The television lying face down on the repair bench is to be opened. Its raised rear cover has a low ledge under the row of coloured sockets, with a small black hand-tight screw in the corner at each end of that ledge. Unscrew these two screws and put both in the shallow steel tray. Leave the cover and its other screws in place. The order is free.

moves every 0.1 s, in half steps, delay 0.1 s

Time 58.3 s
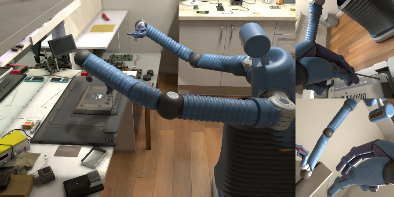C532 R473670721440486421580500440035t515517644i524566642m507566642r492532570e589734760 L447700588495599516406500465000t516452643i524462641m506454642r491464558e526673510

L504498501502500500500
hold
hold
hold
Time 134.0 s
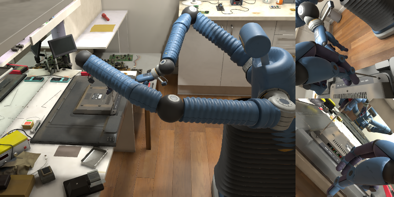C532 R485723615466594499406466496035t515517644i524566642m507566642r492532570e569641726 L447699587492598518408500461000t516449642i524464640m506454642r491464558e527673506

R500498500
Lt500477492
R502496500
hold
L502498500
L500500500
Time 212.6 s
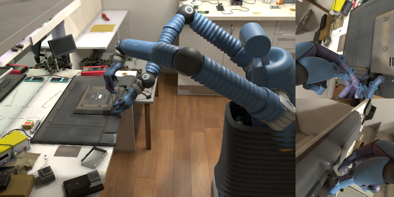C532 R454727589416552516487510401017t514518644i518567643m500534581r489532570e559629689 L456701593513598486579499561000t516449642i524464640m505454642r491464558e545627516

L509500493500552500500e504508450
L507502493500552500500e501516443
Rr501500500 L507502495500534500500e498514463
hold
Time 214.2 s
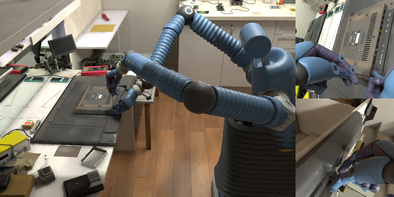C532 R454728589416552517487510401005t515528644i516563643m500532579r489532570e558630690 L456702586485598486565499424000t516449642i524464640m505454642r491464558e549648472

R502498502i499497500r500500501 L489504490500584498500e466596486
Ri499497500 L487504492500584498500e459598503
Rt500498500i499493499 L487504494500588498500e453590525
Ri499493499m501502503 L484504497498594498500e449574550
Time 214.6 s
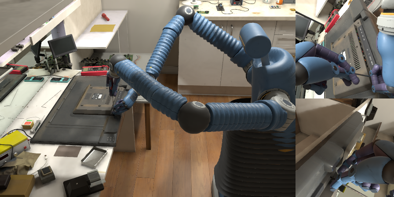C532 R454728589416552517487510401004t515529644i517563643m500532578r489532570e558630690 L454702584480598497512499401000t516449642i524464640m505454642r491464558e542665471

L484504501498596498500e448564570
L489504504500570498500e460542560
Ri500492499 L497504504500532498500
hold
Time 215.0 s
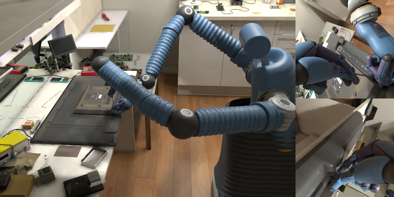C532 R454728589416552516487510401005t515528644i516564644m500532578r489532570e558630690 L451702584481598508458500409000t516449642i524464640m505455642r491464558e536673480

R502494500t500502500i500494498
Rt500512499i500485494m500503501r500500498 L502504502
R502494502t499500500i499494499m500503503r500500501
R504486501i499496500r500500501 L502504502
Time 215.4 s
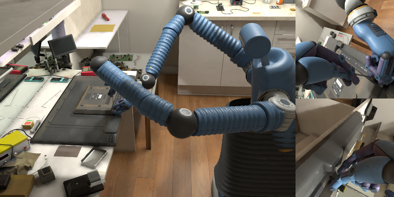C532 R454728589416552517487510401000t515532644i517560642m500532577r489532569e558630690 L451702584481598508457499410000t516449642i524464640m505455642r491464558e536673480

R506478499t500496500m500502504
Rt500501500i499496498
Rt501510500i501488496m500503501r500500498
Rt501518499i501481493m500501499r500501496
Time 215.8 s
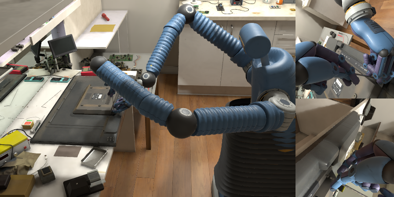C532 R454726589416552517487510401003t515530644i517562643m500532579r489532570e559628689 L451702584481598508457499410000t516449642i524464640m505455642r491464558e536673480

Rt501521497i501478491m500500497
Ri501484494m500500498r500500498
Rt500502501i500500501
R500496498t499470503i500528507m499501503r500499502
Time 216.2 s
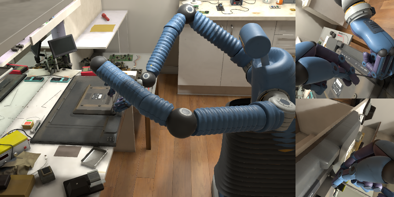C532 R454726589416552517486510401000t515536644i519549638m500532574r489533566e559628690 L451702584481598508457499410000t516449643i524464640m505455642r491464558e536673480

Rt496441496i498554506m499502506r500499503
Rt499449494i499544503r500499503
Rt502473495i497530497
Rt502487496i498514497m500501502r500499501
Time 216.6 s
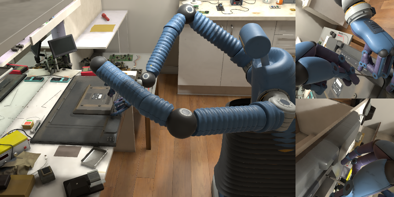C532 R454726589416552517487510401069t513482642i518600645m499533580r489532570e559628689 L451702584481598508457500410000t516449642i524464640m505455642r491464558e536673480

R502496502t501492497 Lt499478491
Lt498479490i495508496
Lt498477490m499520488
Ri499500500 Lt499475492m499520490
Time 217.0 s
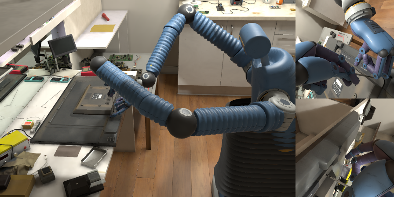C532 R454726589416552517487510401085t515473639i516611643m499534581r488531571e559628690 L451702584481598508457499410000t515451641i523463640m505455641r491464558e536673480

Rm501500501 Li495510495
Li495511494m499520489
Lm498521488
Lt501475493i496514492m499521488
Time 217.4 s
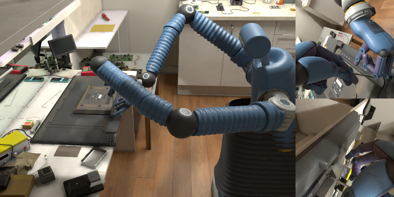C532 R454726589416552517487510401085t515473639i515611642m500534581r489531571e559628690 L451702584481598508457499410000t514451642i521461641m505454642r491464558e536673480

hold
hold
hold
Li495512493m499522487
hold
Rr501500500
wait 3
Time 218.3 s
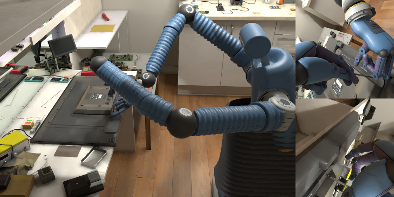C532 R454726589416552517487510401085t515473639i515611642m500534582r489531571e559628690 L451702584482598508457500410000t515449643i523462641m505454643r491464558e536673480

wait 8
Rm498500500
Ri502500500m498501506r500500502
Ri504500500m502506528r500501521
Ri506500499m501537552r499517549
Ri506500499m501569550r499555560
Ri503500500m497557528r499577539 Lt501478492m499523486
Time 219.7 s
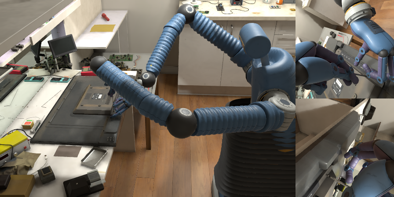C532 R454726589416552517487510401104t515473639i522611642m505572637r489552625e559628690 L451702584482598508457500410000t515449643i523462641m505454643r491464558e536673480

Rm496530506
Rm500516499 Lt500478493i496512492
Rm499510500r501507499 Lm498522487
Rm499505500
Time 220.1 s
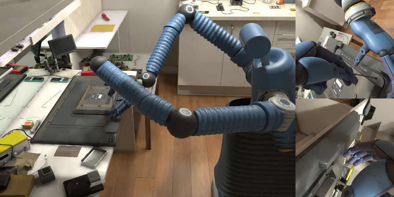C532 R454726589416552517487510401116t515473639i523611642m502609643r489610638e559628690 L451702584482598508457499410000t514448643i520463638m505453643r491464558e536673480

Ri499500500m499491500r500497500 Lt502480494i499510494m498523487
Ri496500500m499454488r500474498 Lt501480494i500511494m497523487
Ri494500500m501433462r501433475
Ri494499500m502445446r503430445 L502504502t500481493i501513493m496524485
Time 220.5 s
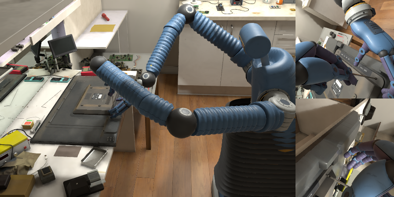C532 R454726589416552517487510401098t515473638i519612642m506559627r489573632e559628690 L451702584482598508457500410000t514446643i520462639m505452644r491464558e536673480

Ri497499500m497475458r502458444 Lm496524486
Ri497499500 Lt499480493i501514494
Rm500500494 Lt499479493i502514494m495523487
Rm500500498r500500497 Lt499479492i502515494m494523487
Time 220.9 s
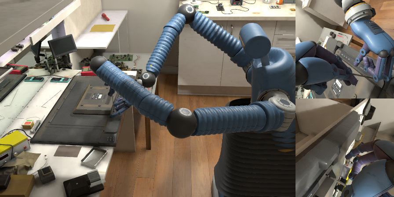C532 R454726589416552517487510401086t515472638i515611642m503535584r491531577e559628690 L451702584482598508457500410000t514447643i520462640m505453644r491464558e536673480

Rt500506502i500497500m501500497r500501494 Lt500479492i502514493m495523486
Rt500509503i500493500m501499497 Lt501479492i501513493m496523485
R500496502t500512502i500491500 Lt502479492m497523485
Rt500510503i500490500m501500499 Li500512494
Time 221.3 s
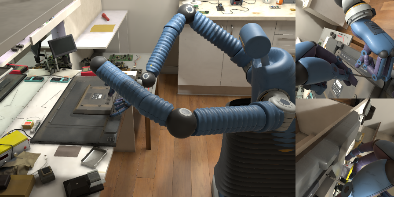C532 R454726589416552517487510401073t515481641i515604642m504534581r491532571e559628689 L451702584482598508457500410000t514448643i520463639m505454644r491464558e536673480

R500498502t500509502i500490500m501500500 Lt503478492
Rt500511500i500490500m501500500 Lt504478492i499511495m498523485
Rt500511498i500490500m501500500
Rt500504498i500490500
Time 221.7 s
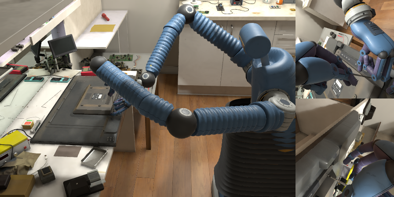C532 R454726589416552517487510401051t515496642i515590642m505534581r491532571e559629689 L451702584482598508457500410000t514448643i520463639m505454643r491464558e536673480

Rt499502500i500490500 Lt505478492
Rt500505498i500489500
Rt500507499i500489500m501500500 Lt506478492i498511495m499524484
Rt500506500i500489500
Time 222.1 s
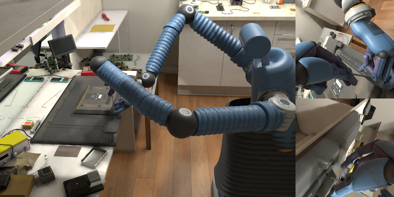C532 R454726589416552517487510401041t515500643i515576642m506534581r491532571e559629689 L451702584482598508457500410000t514448643i520464638m505454643r491464558e536673480

Rt500508501i500490500
Rt500509501i500490500
Rt499510501i500490500
Rt499511501i500490500m500499500
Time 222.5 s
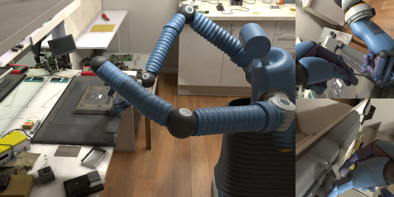C532 R454726589416552517487510401025t516509644i515562642m506536581r491532571e559628689 L451702584481598508457500410000t515449643i521464639m505454643r491464558e536673480

Rt499512500i500495500
Rt499512500i500496500
R502498500t499512500
Rt499502500i500496499m500499500
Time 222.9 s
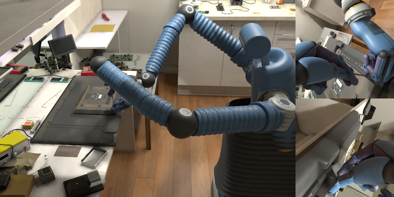C532 R454726589416552517487510401009t516522645i515556642m506536580r491532571e559629689 L451702584481598508457500410000t515449643i521464639m505454643r491464558e536673480

R502500502t499500500i500499500
R502500502t499503500
Rm500499500
R502498502t499505500
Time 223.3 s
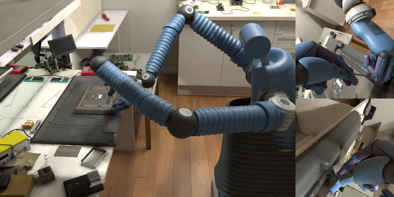C532 R454727589416552517487510401008t516523645i515556642m506536580r491532571e559629690 L451702584481598508457500410000t515449643i521464639m505454643r491464558e536673480

R502498502t499500500
R502500502t499503500i500496498m500499498r500500498
R502500500t499501500i499500500m500499500r500499500
Rt499500499i500499500m500499501
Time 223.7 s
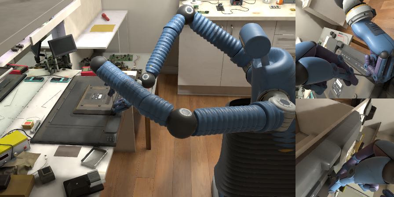C532 R454727589416552517487510401005t516524645i515554641m506536580r491531570e559630690 L451702584481598508457500410000t515449643i521464639m505454643r491464558e536673480

R502498502t499503499i500497499m500499499r500500499
R502500502m500499497r500501497
Rt499500499i500502500m500499501r500500499
R502500500t499501499r500500502
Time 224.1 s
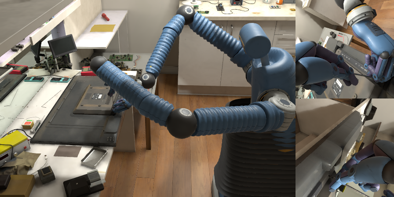C532 R454728589416552517487510401002t516527644i515553641m506536579r491532568e558630690 L451702584481598508457500410000t515449643i521464639m505454643r491464558e536673480

Ri500503501
R502500502t499500499m500499501
Rm500499501
R502500502
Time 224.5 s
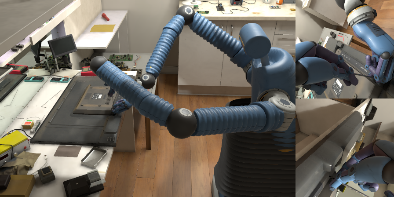C532 R454728589416552517487510401001t517529644i515555642m506535581r491532571e558631690 L451702584481598509457500410000t515449643i521464639m505454643r491464558e536673480

hold
hold
hold
hold
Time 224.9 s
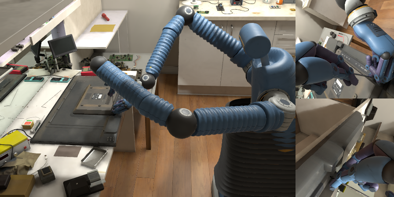C532 R454728589416552517487510401001t517529644i515555642m506535581r491532571e558631690 L451702584481598509457500410000t515449643i521464639m505454643r491464558e536673480

hold
hold
R502498502 Lt506478492i497509495
hold
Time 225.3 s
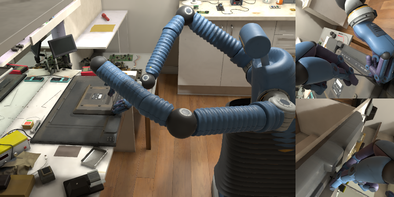C532 R454728589416552517487510401001t517530644i515555642m506535581r491532571e558631690 L451702584481598509457500410000t515449643i521464638m505454643r491464558e536673480

hold
R502496502
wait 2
L510504504498458500500
L516504503498416500500e535466447
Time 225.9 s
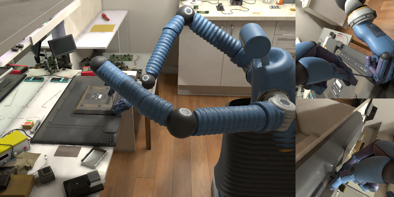C532 R454728589416552517487510401001t517530644i515555642m506535581r491532571e558631690 L451702584482598507459499409000t514449643i520464638m505454642r491464558e537672478

L520504503500402502500e543446446
L519504507502408502500e537434470
L516504511502412500500t509478492i498510496e532432489
R500498502m499499501 L512504512500414500500e527422511
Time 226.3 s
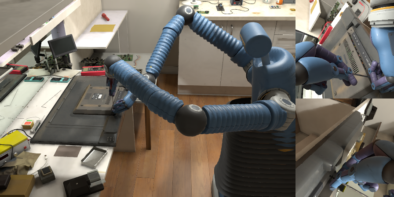C532 R454729589416552517487510401001t517530644i515555642m506535581r491532571e558631691 L454702584481598495523499403000t514449643i520464638m505454642r491464558e546657470

L512504514500414500500e519420530
L512504516500414500500e514420547
L510504516500414500500e508426562
L507504519498410500500e498432583
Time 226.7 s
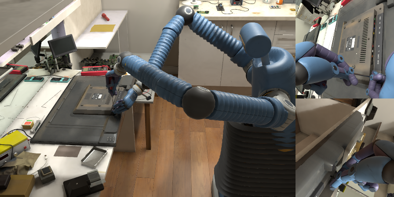C532 R454729589416552516487510401000t517530644i516555642m505535582r491532571e557631690 L456702586488598486575500434000t515449643i522464638m505454642r491464558e550640478

R500496502 L503504521500402498500e491436604
L498504522500396498500e486444619
R502500500 L494504521500392500500e480460631
L492504521498392500500e473478635
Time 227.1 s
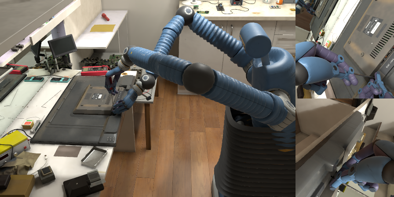C532 R454729589416552517487510401000t517530644i516555642m505535582r491532571e557631690 L457702589501598482600499497000t515449643i521465638m505454642r491464558e549627499

R502500502 L488502520498392500500e461512625
R500498502 L485502516500394500500e453536614
Rt498498500m499500500 L484502513500394500500
R502498498 L484502510500394500500
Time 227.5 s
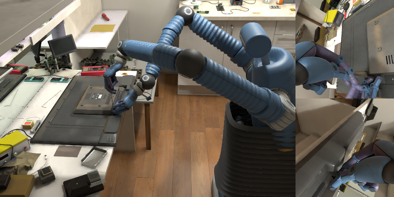C532 R453730589416552517487510401000t516530644i516555642m505535582r491532571e557632690 L455701593514598487575498566000t515449643i521465638m505454642r491464558e543630521

L483502507498394502500e463554601
L483502503498402502500e467556586
R502498500i501500500 L488502502500418502500e474548571
Rm499500500 L490502496500436502500e490526563
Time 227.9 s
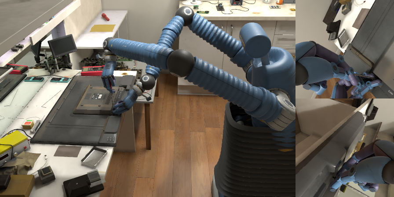C532 R454730589416552517487510401002t515528644i516555642m505535582r491532571e557632691 L452702594520598499513499599000t515449643i522465638m505454642r491464558e537638538

R502500498 L492502497502450502500e501506565
L494500499502462502500e504502560
L496500499502472502500e502506547
R500498500 L498500500500484502500
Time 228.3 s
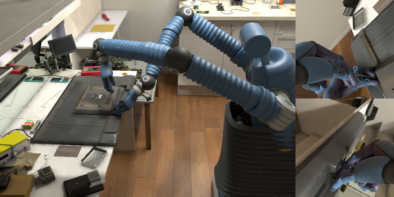C532 R454730589416552516487510401002t515528644i517555642m504535582r491532571e557632691 L450702594519598505480499598000t516449642i522464638m505454642r491464558e538637548

Rm499500500
L502500500502498502500
Ri499501501
hold
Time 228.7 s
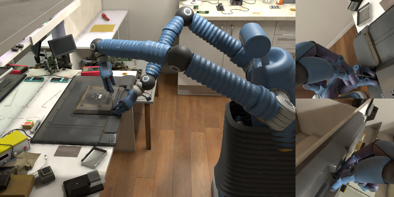C532 R454730589416552516487510401002t515528644i517555642m503535582r491532571e557632691 L450702594519598506475499597000t516449642i522464638m505454642r491464558e538637549

Rm499500500 L502500500
hold
R500500498i500501500m498500500
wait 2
R502500498m498500501
R502500498494500499500
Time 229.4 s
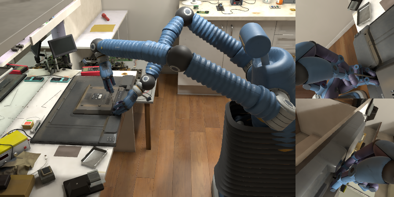C532 R453730589416552516487510401002t515528644i518555642m502535582r491532571e557632691 L450702594519598506475499597000t516449642i522464638m505454642r491464558e538637549

R502500498488500500500m498500500
R502498500486500500500m497500500
R502498500486498502500
R502498498486498502500m497500501
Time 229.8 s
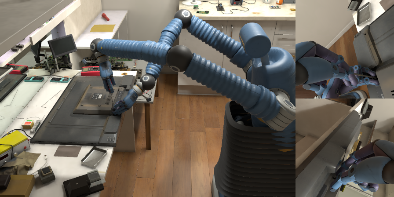C532 R454730589416553511487501401002t515528644i518556642m501534581r491532571e555640699 L450702594519598506475499597000t516449642i522464638m505454642r491464558e538637549

R500498500486500500500i500501500e488548535
R500498500i499500500m498501500
Ri499500500m498501500r499500500
L502500498
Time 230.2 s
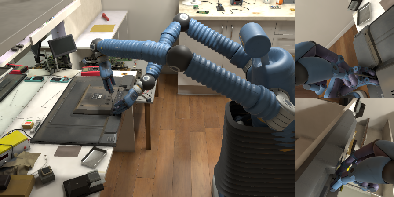C532 R454730589416554508487494401002t515528644i519556642m500534581r491532571e554645703 L450702594519598506475499597000t516449642i522464638m505454642r491464558e538637549

Ri498499500
Rr499500500
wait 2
Rt500504500i502498500m499501501
Rt500505500i504496500
Rt500505500
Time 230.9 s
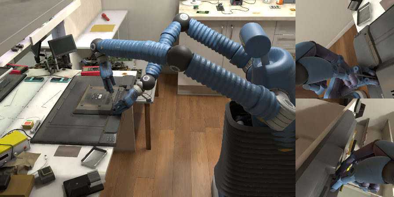C532 R453730589416554508487494401000t515530644i520556643m499534581r489532571e554645704 L450702594519598506475499597000t516449642i522464638m505454642r491464558e538637549

R502502498500500500500t500504499
Rt500499500
hold
Rr500499500
